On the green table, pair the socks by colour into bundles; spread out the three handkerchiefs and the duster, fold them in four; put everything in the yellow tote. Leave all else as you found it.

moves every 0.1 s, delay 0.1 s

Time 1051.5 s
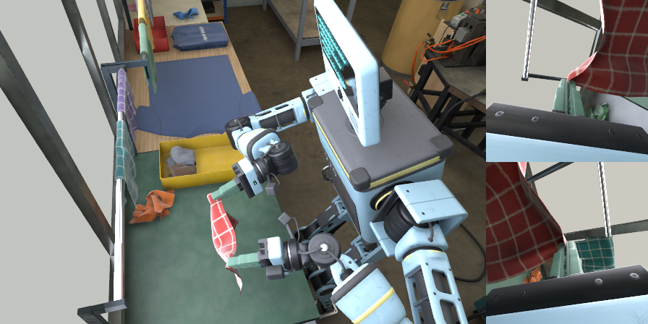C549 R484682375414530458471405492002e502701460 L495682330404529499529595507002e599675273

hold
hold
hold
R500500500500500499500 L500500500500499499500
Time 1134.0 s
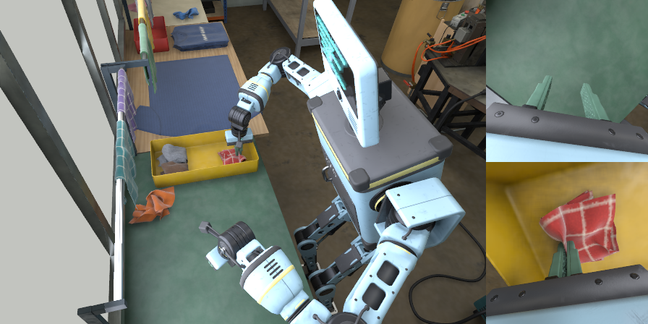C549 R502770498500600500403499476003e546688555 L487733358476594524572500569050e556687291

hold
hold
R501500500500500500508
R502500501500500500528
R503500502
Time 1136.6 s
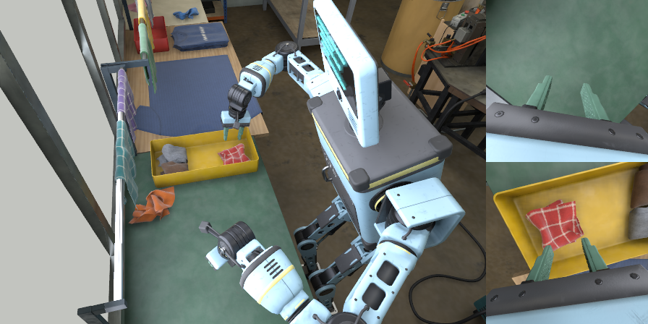C549 R494743495487599497404487477049e549681557 L487733358476594524572500569050e556687291

R501507501500500499486
R502511502501500498500
R502515502501500497487
R503518502501500496500
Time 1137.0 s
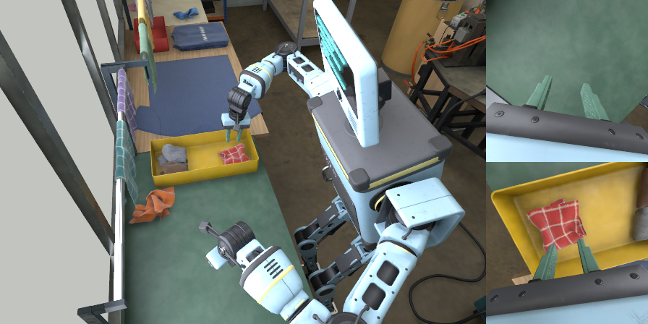C549 R495746495489599497404488476035e549682556 L487733358476594524572500569050e556687291

R503520503501500495488
R503520502501500496500
R503520502501500496490
R504520502501500496500
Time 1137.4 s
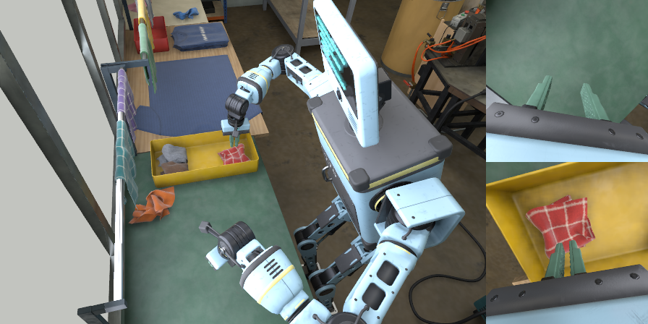C549 R496756496496600499403496476003e547685555 L487733358476594524572500569050e556687291

R504521502501500497500e494503497
R503522501
R502521501
R507517502
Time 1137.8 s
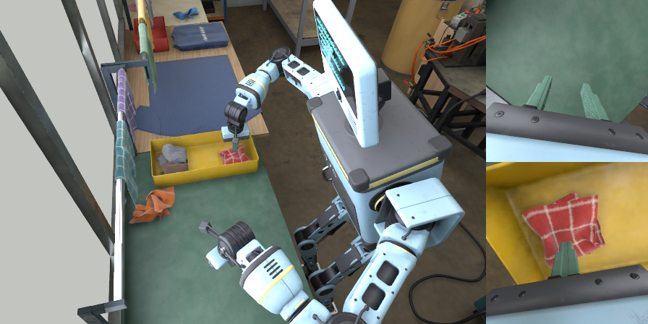C549 R498765497499600500403499476000e545687554 L487733358476594524572500569050e556687291

R509511502
R515506503
R520504504
R522503505
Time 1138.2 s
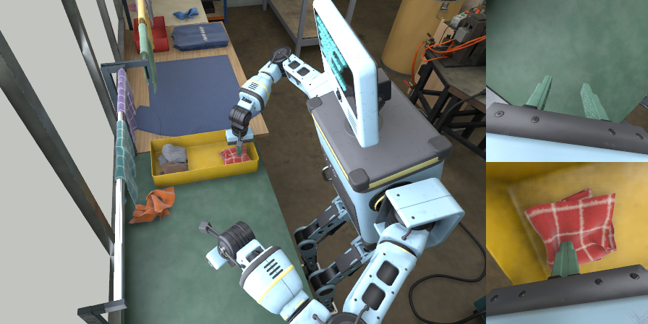C549 R503769498499600500403499476000e547687555 L487733358476594524572500569050e556687291

R520503505
R511497503
R503490501
R498481500
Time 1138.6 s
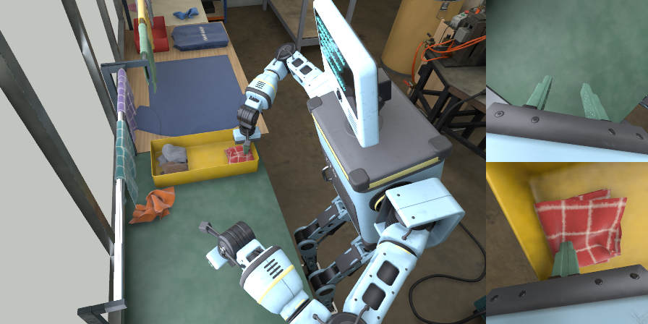C549 R510769500499600500403499476000e552684557 L487733358476594524572500569050e556687291

R497477499500500499510
R497477498500500500508
R496480498499500502515
R494482498499500503500
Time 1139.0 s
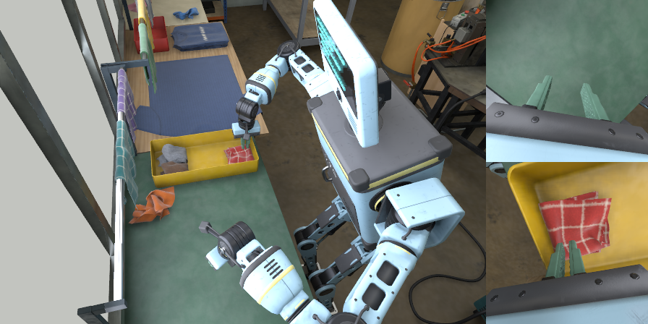C549 R508759499499600500403499476009e553682558 L487733358476594524572500569050e556687291

R493483497499500504508
R491483495499500504500
R490484494499500504508
R488484493499500504500
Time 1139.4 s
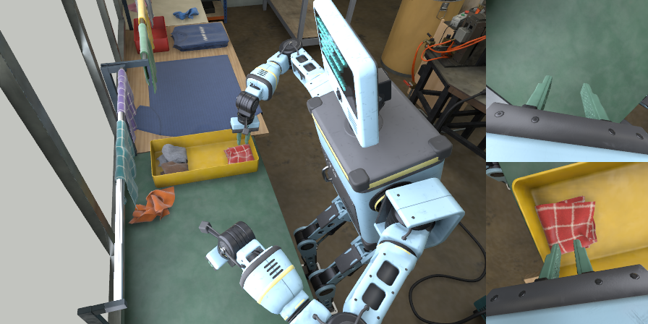C549 R505752498493600498403493476030e555680558 L487733358476594524572500569050e556687291

R488485493499500503508
R486485492499500503500
R485486491499500504507
R486487491499500504500
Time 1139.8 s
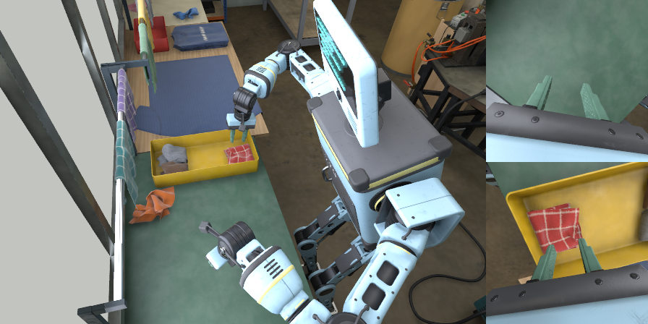C549 R499745494488599497404487476046e552681558 L487733358476594524572500569050e556687291

R487489492500500503503
R489492494500500502500
R491495495499500502500
hold
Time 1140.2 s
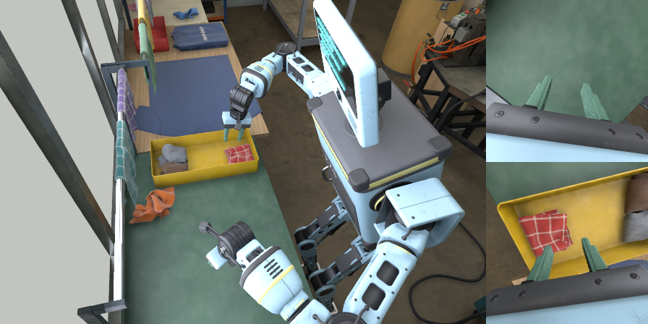C549 R494741491483599496404483477049e548682556 L487733358476594524572500569050e556687291

R499499499
hold
hold
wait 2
Re499496500
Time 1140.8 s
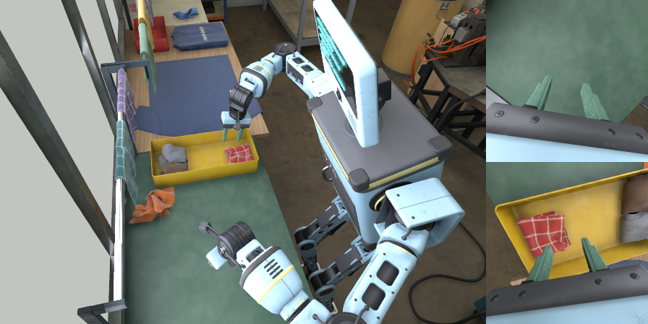C549 R493741491483598495404482477049e548682556 L487733358476594524572500569050e556687291

hold
Re498494500
hold
hold
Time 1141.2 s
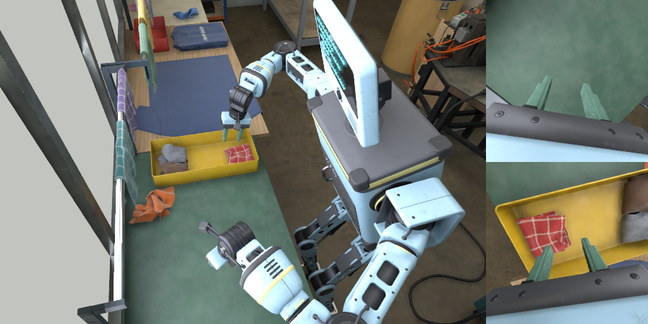C549 R493741491483598495404482477049e547680556 L487733358476594524572500569050e556687291

Re499496501
hold
Re499495501
hold
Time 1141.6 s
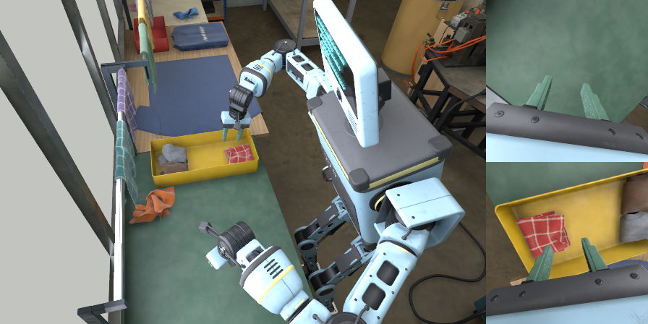C549 R493741491483598495404482477049e547679556 L487733358476594524572500569050e556687291

Re498494500
R500500501
hold
Re498496499
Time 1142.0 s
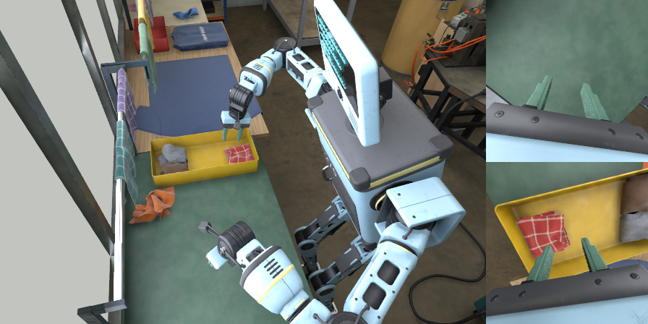C549 R493741491483598495404482477049e547677556 L487733358476594524572500569050e556686291

R500500500501500500500e498492499 Le500500499
Re497490500
hold
Re500492499 Le500500500
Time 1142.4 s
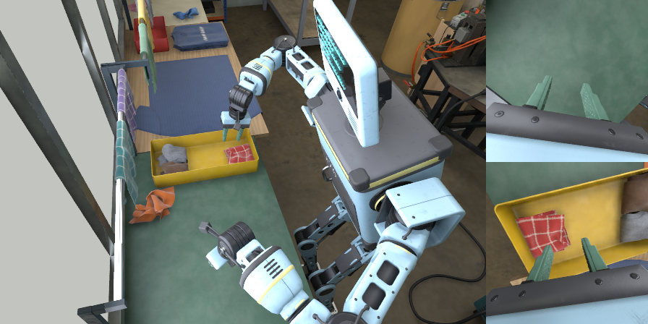C549 R493741491483598496404482477049e546675555 L487733358476594524572500569050e556687291

hold
Re499491499 Le500501500
hold
hold
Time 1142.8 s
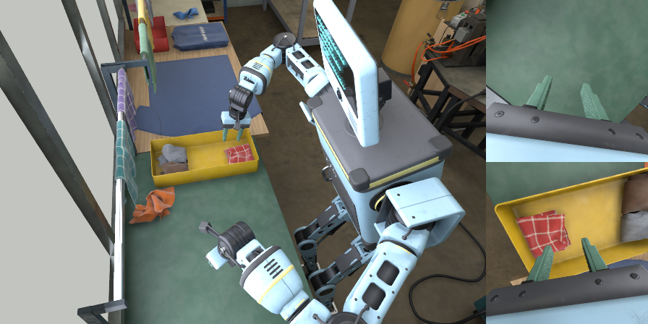C549 R493741491483598496404482477049e546672555 L487733358476594524572500569050e556687291

hold
hold
R498498498499500502500 L499500501499501502500
R495497496498499503500 L498499502497503505500
R493495494498499505500 L497498504496505508500
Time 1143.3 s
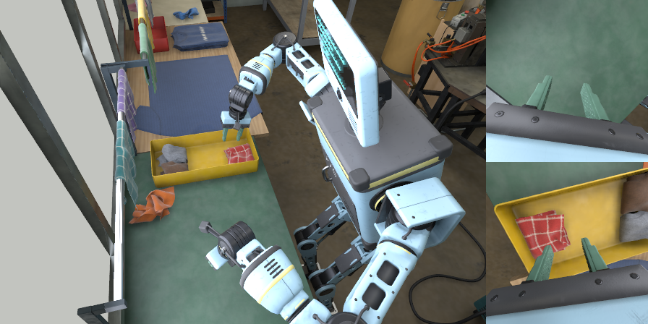C549 R493740490482598495405481477049e546671555 L487733358475594524572502569050e556687291

R491493493497499507500 L495497506495506510500
R489491490496499508500 L494497506494507512500
R488490489496499509500 L494496507493507514500
R488490488496499509500e501505502 L493496506493507514500
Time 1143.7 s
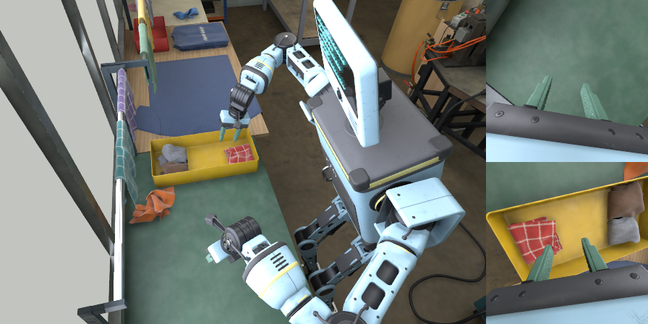C549 R490738488475596491407473476049e547672555 L485732360466592520576515563050e556687292

R488491488496499509503e501507501 L493495507493508514500e499499501
R487490488496499509500e499505500 L493495507492508514500
R487489488495499510500e500500499 L492492507492508514500
R487491487495499509500e499502499 L493497507493508513500
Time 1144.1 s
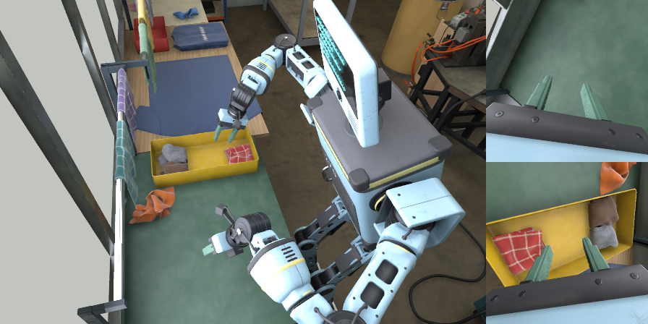C549 R485734482462591485412459477052e546673555 L482730363449585515577537551050e555686292

R487489486496499509500e496502498 L492493506493507514500e500502500
R487490485496499509500 L493495506493507514500e500502501
R487490486496499510500 L492492507493508514500
R487490486496498510500 L493495507493508513500
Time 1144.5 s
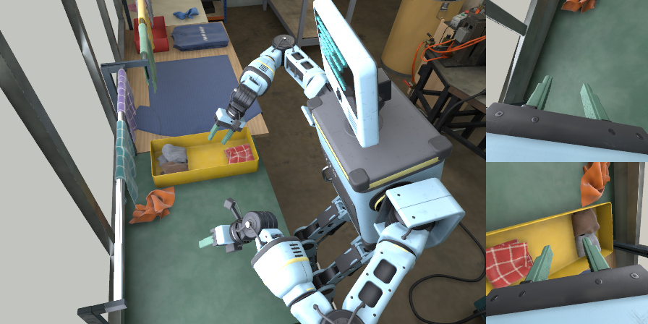C549 R478729476449583478419445479052e544674554 L478727366432573512571561535050e555687292

R487489485496498509500 L493493508493508514503
R487490485496499509500 L493493507493508514500
R486490485495499510500 L492493507493507514500
R486489485495499513500 L491493507494504514500
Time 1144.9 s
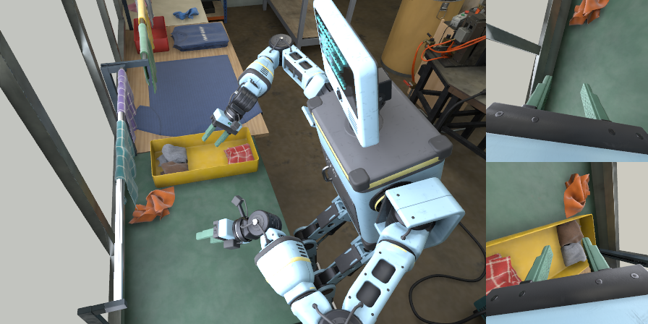C549 R473725469439574472428433482052e541673553 L475724369421559514561577519050e555689293

R486489484496499515500 L491492508496501514500
R486490482496498516500 L492491508497499514500
R486490481496498517500 L492490507497499515500e494509508
R486489481496499517500 L491489508496499515500
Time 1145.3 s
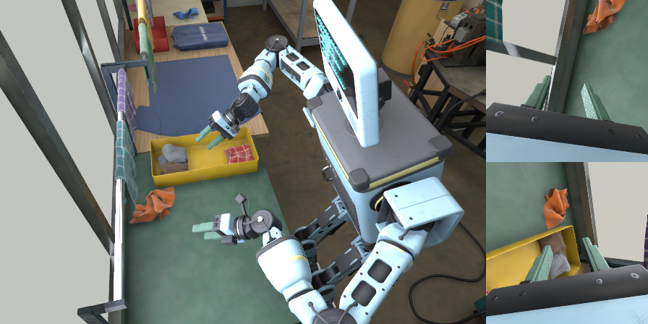C549 R467720462425557466444418486052e537673550 L471720372410542513544589511053e553693295

R486488480495499517500 L491489508496499515500
R485489480495498517500e481504486 L491488508497499514500
R485489480496498518500 L491488507497499514500
R485488481496499518500 L491488507496499515500
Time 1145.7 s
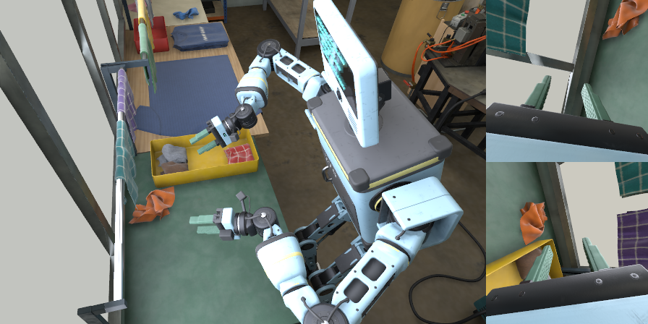C549 R460715453415534461466406491052e530675546 L467716376403523510523597506053e550697299

R486489482496499517500 L490489506496499515500
R485488482496498517500 L490488507497499514500
R485488483496498517500 L490488506497499514500
R486488485495499517500 L490489505496500515500e494505509
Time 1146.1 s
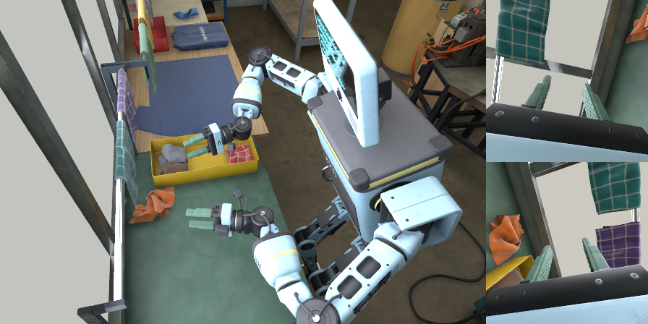C549 R454710445410509457492400497052e522679539 L463710379400502508502600501053e548701303

R486488486496500517500e483511481 L489489504496500515500e494504509
R485488486496500517500e483510480 L488488504497500515500e494505510
R485488486496500518500e484511479 L488489504497500515500e495506511
R486489487496500517500 L488489503497500516500e494505511
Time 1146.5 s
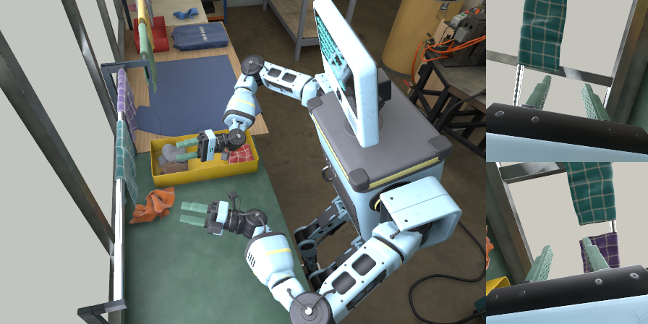C549 R447705439411483457517402504052e515684531 L458705381402480508479598495053e545704307

R486489488496500517500 L488488502497500515500
R487491490497500515500 L488490503496500514500
R488490491497500514500 L489491502497500512500
R491492493497500511500 L492494501498500509500
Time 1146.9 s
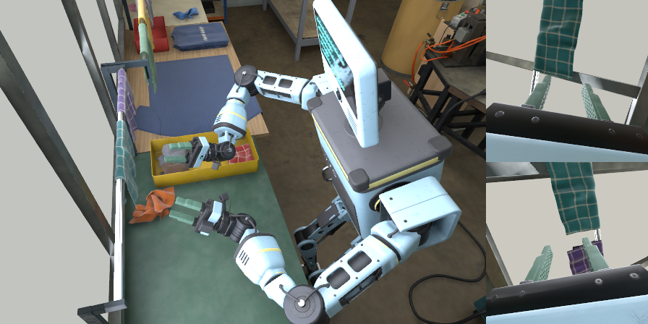C549 R441700433419459458541409510052e509690522 L453700382409459509458590490053e542706312

R494495495498500508500 L495495500498500507500
R497497498 L497497501499500504500
L499499500
hold
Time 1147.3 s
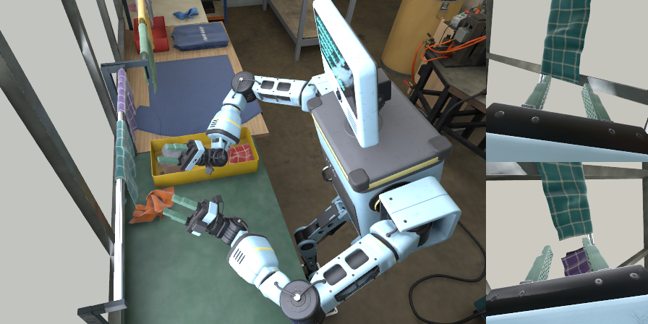C549 R438698431425448460552415513052e507692517 L450698382414450511449585487053e541706315

hold
R495500498 L494500500
R489500496500500501497 L487500500500500500497
R483499493e493497486 L481499500500500501500
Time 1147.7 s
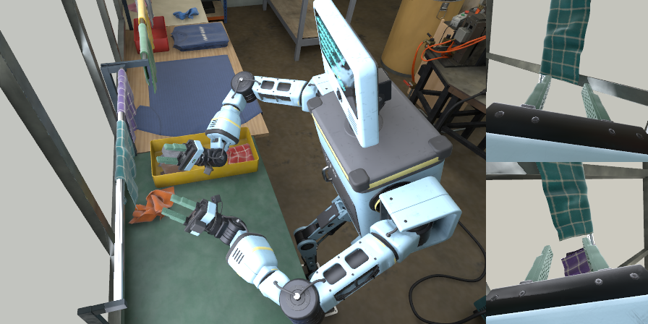C549 R437698430425448460552415513052e506692516 L449698382414450511448585487053e541706316

R479497491 L477499499
R477493490500500501500 L476497499500500501500
R478494491500501501496 L476497499500500501497
R480490492 L478495499e491493514
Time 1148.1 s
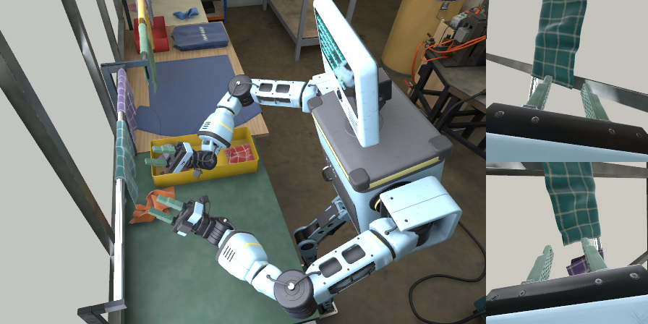C549 R428696426426446460553416513045e503692509 L439697382415448511447584487047e538705321

R482489494 L480494498500500501500
R485489495500500501500 L485493498
R488489496 L489492499
R492489498 L492490498
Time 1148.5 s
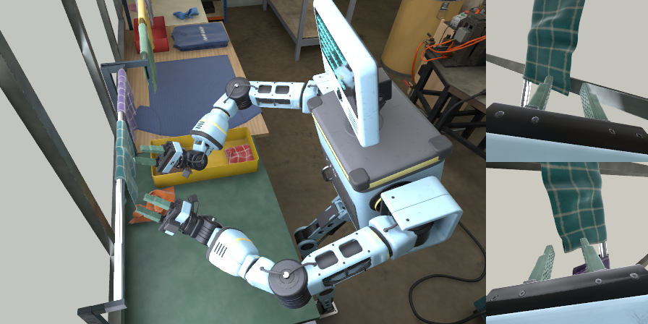C549 R421692423426445461555417513045e501691504 L431695381416447511446583487047e534703327

R496490499 L495490499
L498494500
hold
L500500500
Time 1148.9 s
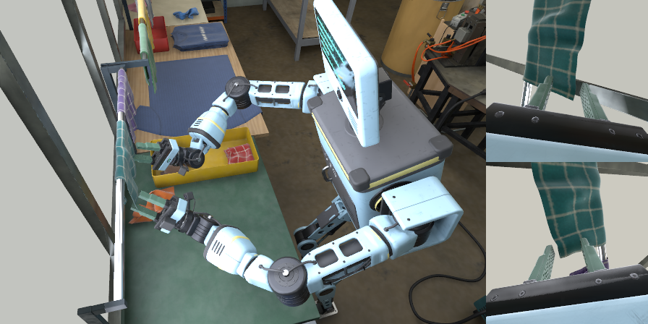C549 R419688423426445461555417513045e501689503 L429691381416447511446583487047e533701327

R500500500
R499499500500500500496 L500499500499500500496
R498495499 L500497499
R498492498500500500493 L499494498500500501489
R498492498e498493498 L499494498500500501500
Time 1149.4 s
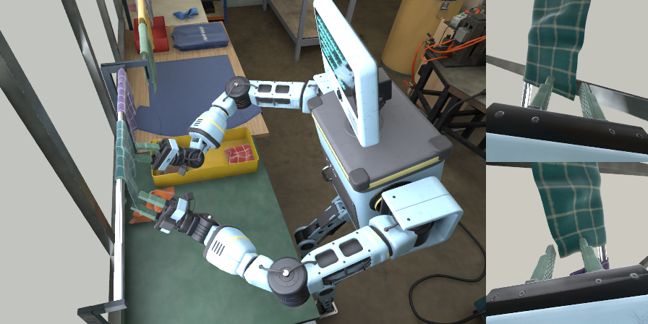C549 R419688423426445461555417513041e501689503 L429691381416447511446583487043e534701327

R498495498500500500490 L499496499500500500489
R498497499
R498498499
L500500500
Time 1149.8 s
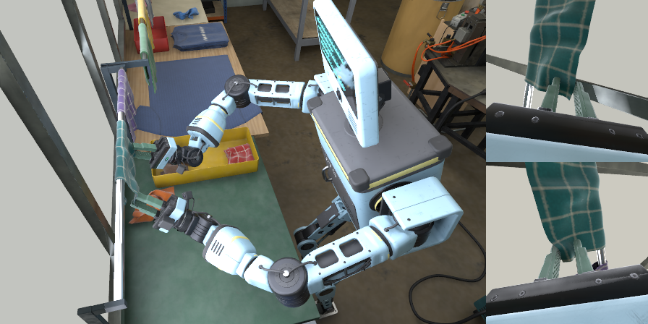C549 R418685422426445460554417513024e500687502 L429689380416447511446583487025e533700326

hold
R500500501500500500489 L500500500499500500490
hold
R500500500 L500500500500500500497
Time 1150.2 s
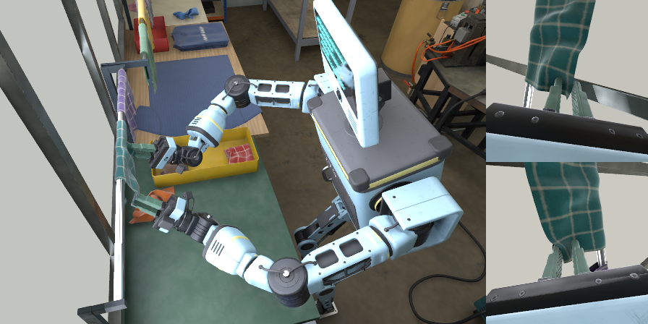C549 R417685422426445461555417513013e500687502 L429689380416447511446583486015e533700326

hold
R499500500500500500494 L500500500500500500496
R499500500
L500500500500500500497
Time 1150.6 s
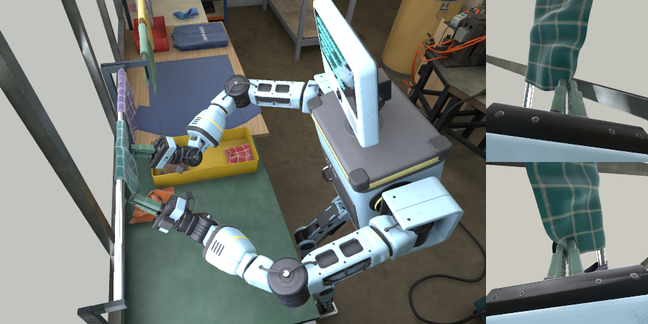C549 R417685422426445461555417513004e500687502 L429689380416447512446583486005e533700326

R501500500500500500495
hold
R500500500
hold
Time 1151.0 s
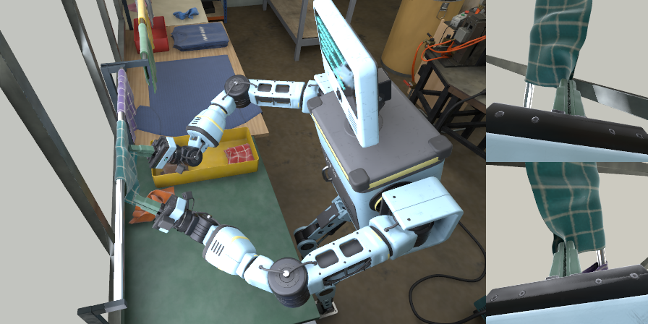C549 R417685422426445461555417513002e500687502 L429689380416447512446583486002e533700326

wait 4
R504500501500500498500 L503499500501500498500
R508500503501500496500 L508498501501499496500
R514499504502500494500 L513496502502499494500
R518499505502500492500 L517495504503499493500e505494486
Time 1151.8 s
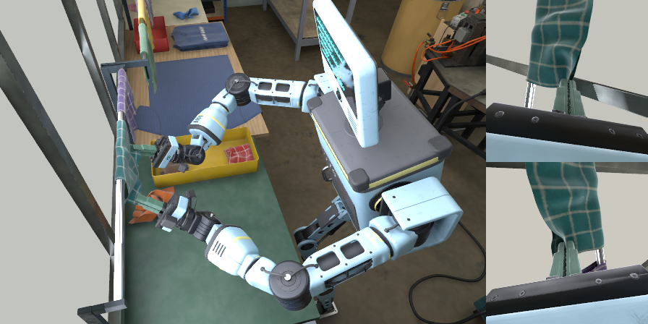C549 R420685423424449460551415512002e501686504 L431688380414450510449585487002e534700324

R521499506502499490500 L519494503503499491500
R522500507502499490500 L521494504503499490500
R523499507502500490500e510487522 L523494504503499490500
R523497507502500490500e510485520 L523493504503499490500
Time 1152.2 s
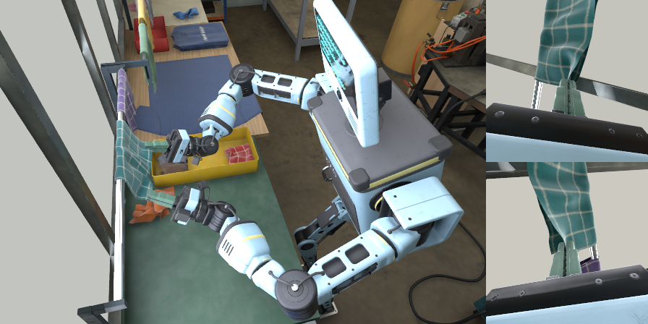C549 R429685426418462458538408510002e504683514 L440686382408462507462592491002e537698318

R523495507503500490500e511485520 L523492504503499490500
R523496507503500490500e511486518 L524494505503499490500
R523496507502500490500 L524495505503499490500
R523495506502500489500 L524494504503499490500
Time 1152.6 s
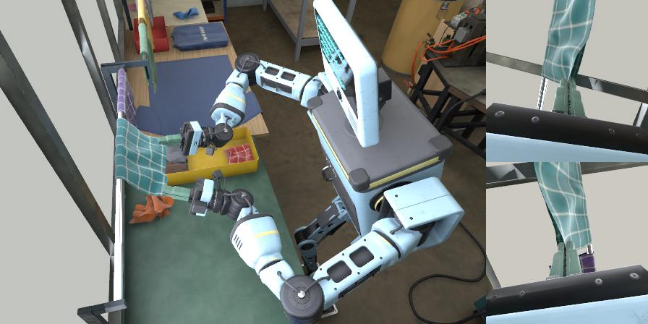C549 R439683429413476457524403505002e509676523 L450683384403476504476597494002e539694313

R523496506502500489500 L524496504503499489500
R524496506502500488500 L525497503503499489500
R526498505503500487500 L528498503502499488500e500489496
R529498504503500487500e511481510 L530498503503499487500e499487498
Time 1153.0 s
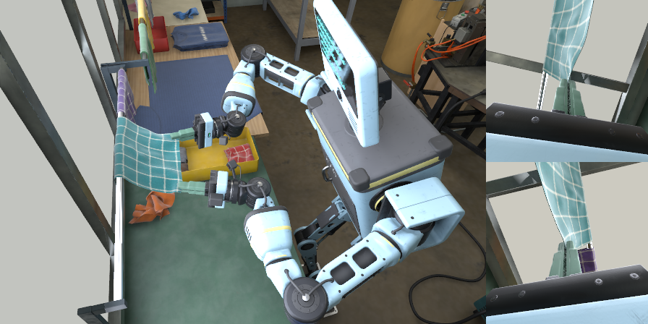C549 R448682431410491457509400503002e514671529 L459682386401490502490599498002e539691311

R530498503503500487500 L530498502503499486500
R529498502503500486500 L529498501503498486500
R526499499503500486500 L526499499503498486500
R523499497503500486500 L523500498503499486500
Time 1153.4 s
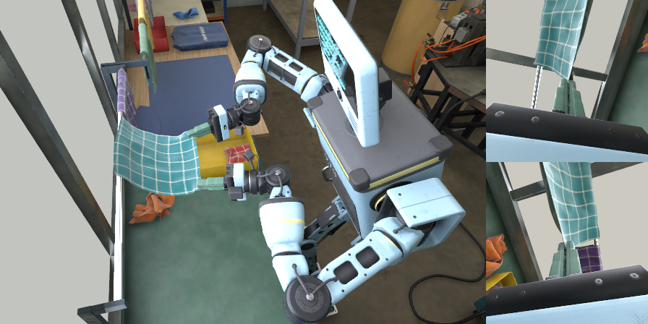C549 R463681433411513457487401497002e518664533 L474681387401513500513599503002e539687310

R517499494503500486500 L517500494503499487500
R511500490503500487500 L511500490503499487500
R505502486503500489500e494481486 L505502485502499488500
R502505482502500490500 L502505481502499490500
